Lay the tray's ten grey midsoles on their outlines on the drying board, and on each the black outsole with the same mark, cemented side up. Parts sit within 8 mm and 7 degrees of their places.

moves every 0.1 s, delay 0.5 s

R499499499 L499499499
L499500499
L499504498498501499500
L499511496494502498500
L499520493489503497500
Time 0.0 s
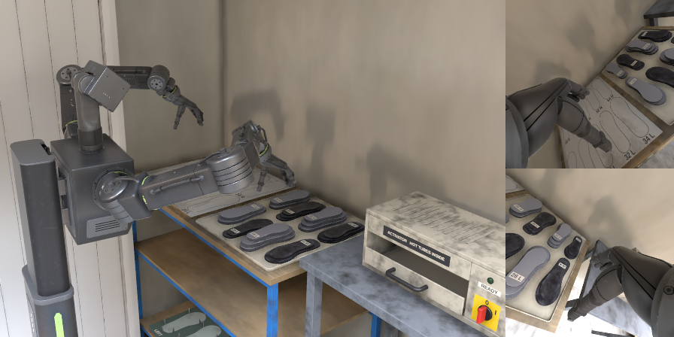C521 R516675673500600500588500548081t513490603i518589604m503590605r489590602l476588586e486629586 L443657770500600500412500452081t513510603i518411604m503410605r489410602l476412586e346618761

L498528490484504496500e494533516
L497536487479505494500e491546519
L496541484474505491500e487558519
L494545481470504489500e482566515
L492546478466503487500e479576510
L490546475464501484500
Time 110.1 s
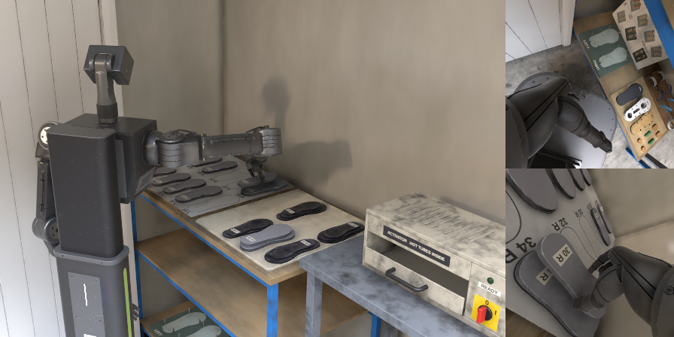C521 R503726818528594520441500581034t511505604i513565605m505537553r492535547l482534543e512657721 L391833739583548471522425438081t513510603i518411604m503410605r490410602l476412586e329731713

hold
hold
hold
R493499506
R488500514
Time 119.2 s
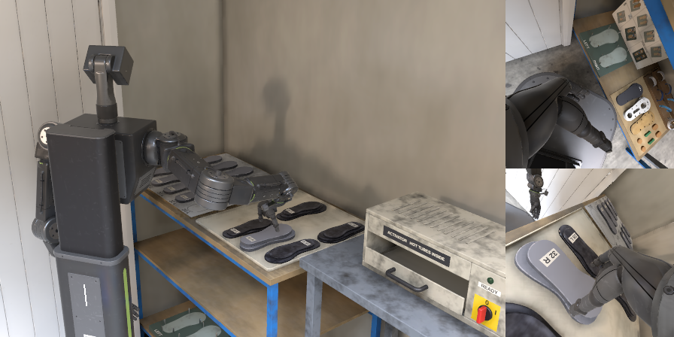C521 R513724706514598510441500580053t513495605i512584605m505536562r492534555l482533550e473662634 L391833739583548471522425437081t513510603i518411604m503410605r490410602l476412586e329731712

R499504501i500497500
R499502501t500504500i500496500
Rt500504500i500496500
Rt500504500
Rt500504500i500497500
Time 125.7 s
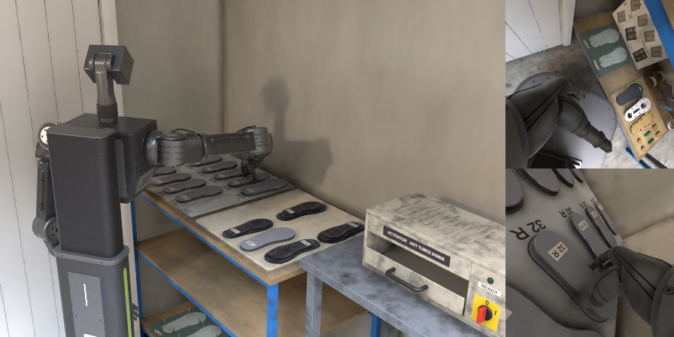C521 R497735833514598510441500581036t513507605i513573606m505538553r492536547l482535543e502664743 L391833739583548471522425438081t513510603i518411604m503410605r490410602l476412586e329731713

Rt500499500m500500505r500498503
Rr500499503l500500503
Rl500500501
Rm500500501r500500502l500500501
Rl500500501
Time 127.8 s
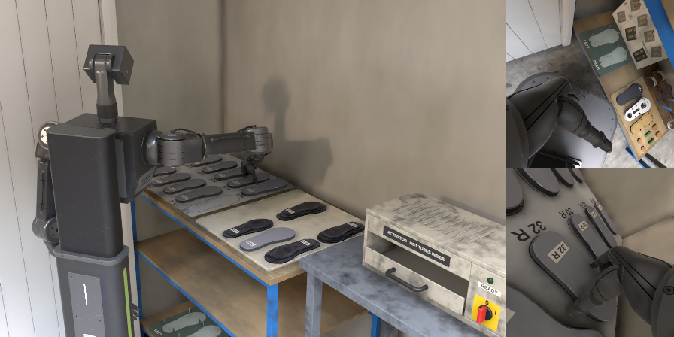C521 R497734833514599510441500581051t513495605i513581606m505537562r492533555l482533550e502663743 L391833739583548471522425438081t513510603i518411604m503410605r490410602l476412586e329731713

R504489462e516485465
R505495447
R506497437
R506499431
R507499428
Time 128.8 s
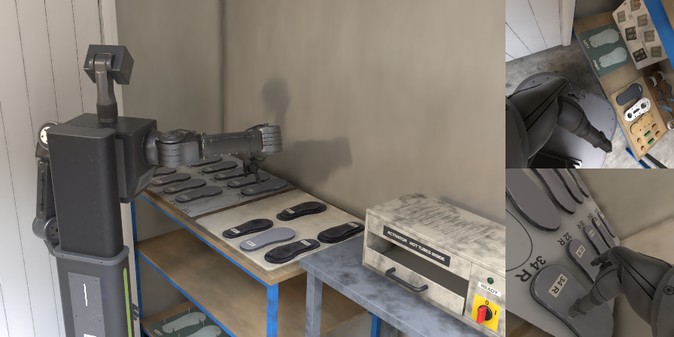C521 R500726809515598511442500581056t513493604i513586605m505537562r492533555l482533550e512655721 L391833739583548471522425438081t513510603i518411604m503410605r490410602l476412586e329731713

R507500427e479517425
R507500427e473519426
R506500428e467519430
R507500428e462516434
R507500428e457515438
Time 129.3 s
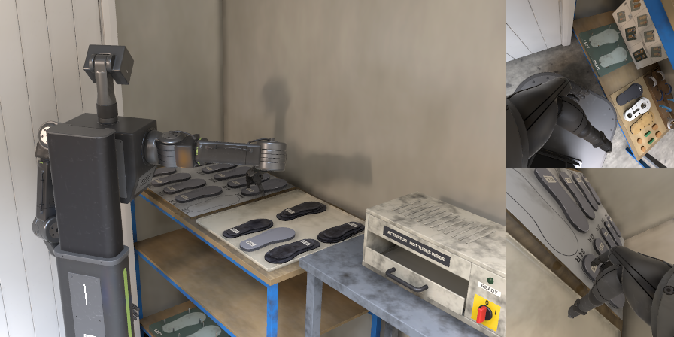C521 R503726784514598511442499581056t513493604i513586605m505537562r492533555l482533550e513658692 L391833739583548471522425438081t513510603i518411604m503410605r490410602l476412586e329731713

R507500428499500500500
R507500428
R507501428
R508501429e451504460
R507501434e455504468
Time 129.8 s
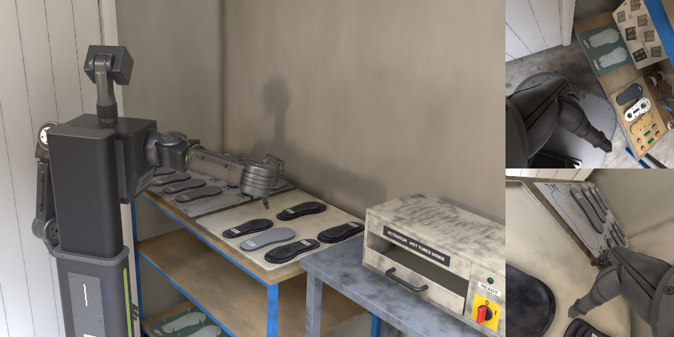C521 R506726752514598511442499581056t513493604i513586605m505537562r492533555l482533550e503665662 L391833739583548471522425437081t513510603i518411604m503410605r490410602l476412586e329731712

R506501442e464494475
R505501455e476486483
R504501468
R503500481
hold
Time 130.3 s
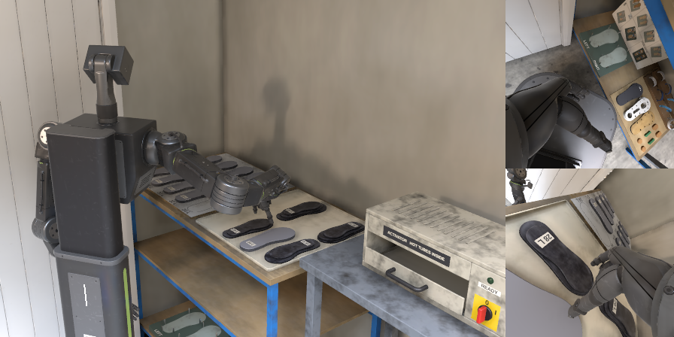C521 R509726724515598511442499581056t513493604i513586605m505537562r492533555l482533550e483669642 L390833739583548471522425437081t513510603i518411604m503410605r490410602l476412586e329731713

hold
hold
hold
hold
hold
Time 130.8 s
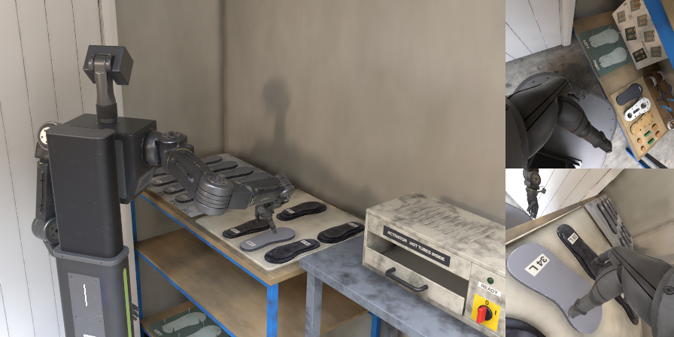C521 R511726709514598511442500581056t513493604i513586605m505537562r492533555l482533550e473666634 L391833739583548471522425437081t513510603i518411604m503410605r490410602l476412586e329731713

R499500502
hold
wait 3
R501509499500498500500
R503518497500496500500
R503523497e509500505
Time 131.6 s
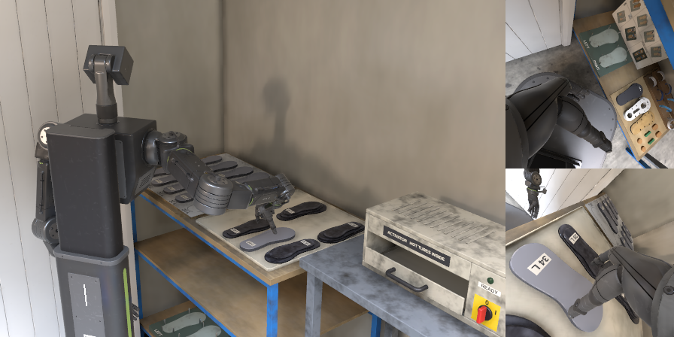C521 R511726708514598510442500581056t513493604i513586605m505537562r492533555l482533550e472666634 L391833739583548471522425437081t513510603i518411604m503410605r490410602l476412586e329731713

R502522498e510495505
R500517499e508494504
R499512500t500504500i500496500
R499507500t500506500i500494500
R499504501t500506500i500494500
Rt500505500i500494500
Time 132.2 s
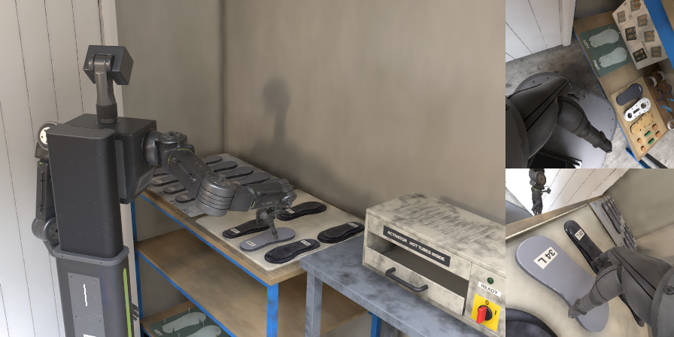C521 R512732708514598511439500579056t513493604i513586605m505537562r492533555l482533550e474667635 L391833739583548471522425437081t513510603i518411604m503410605r490410602l476412586e329731713

R499501501t500505500i500494500
Rt500502500i500498500
Rt500508501i500493501m500500499r500500499l501500499
Rt500513501i500488501m500500497r500500498l501500498
Rt500516501i500485501r500500497
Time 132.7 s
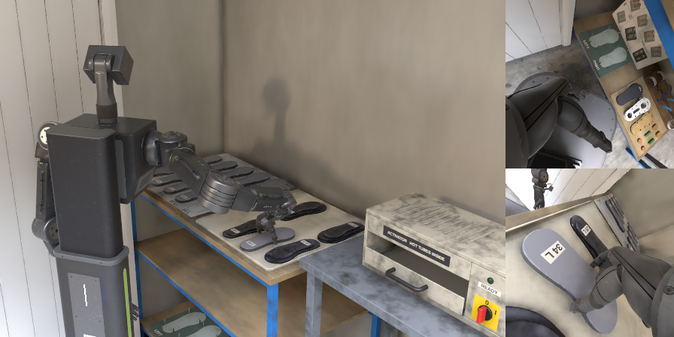C521 R512736707514598511439500579047t513499604i513579605m505537562r492533555l482533550e476665636 L391833739583548471522425437081t513510603i518411604m503410605r490410602l476412586e329731713

Rm500500497l500500498
Rt500515500i501486500m500500497r500500498l500500498
Ri501486500r500500498l500500498
Rm500500497r500500498l500500498
R500499500
R500498501m500500498r500500498l500501498
R499494501m500500498
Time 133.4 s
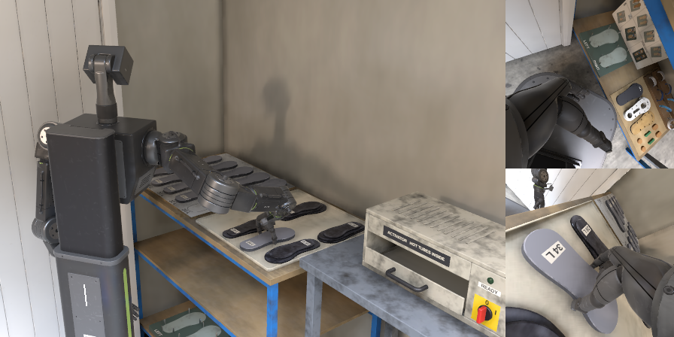C521 R512736707514598511439500579042t513502605i512576606m505537559r492533553l482533548e476666636 L390833739583548471522425437081t513510603i518411604m503410605r490410602l476412586e329731713

R499488501
R499480504m500501498r500501499l500501499
R499473510
R500474523
R500481540t501513499i501486499r499501499l500500499
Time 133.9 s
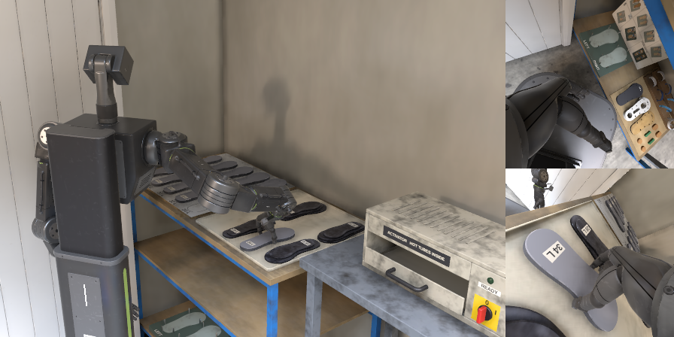C521 R512736707514598511439500579039t513504605i513574606m505537555r492533550l482534545e476666636 L391833739583548471522425437081t513510603i518411604m503410605r490410602l476412586e329731713

R501489555
R502494565
R501497570
R501498571t501513500i500488500r500501499
R500499568
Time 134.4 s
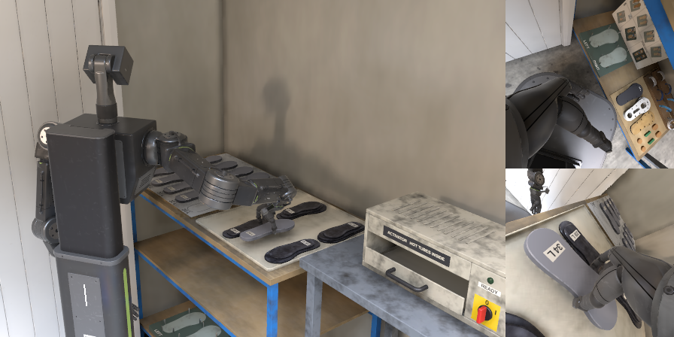C521 R512728711514598511439500579038t513505605i513573606m505538552r492534548l482535543e477663636 L390833739583548471522425437081t513510603i518411604m503410605r490410602l476412586e329731713

R500499561
R500499551
R500499538
R500499525
R499499513
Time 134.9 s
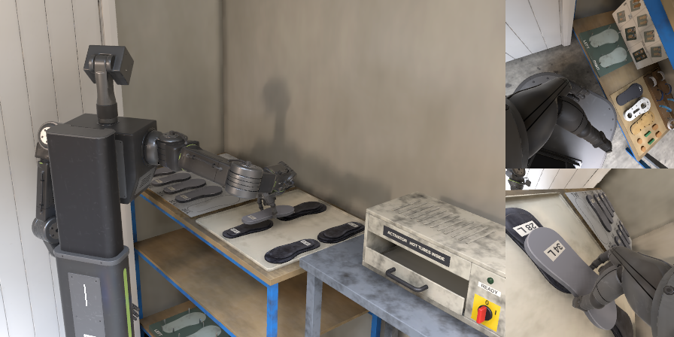C521 R513726737513599510439500579037t513505605i513572606m505538552r491535547l482535543e493661650 L391833739583548471522425437081t513510603i518411604m503410605r490410602l476412586e329731713

hold
hold
hold
hold
hold
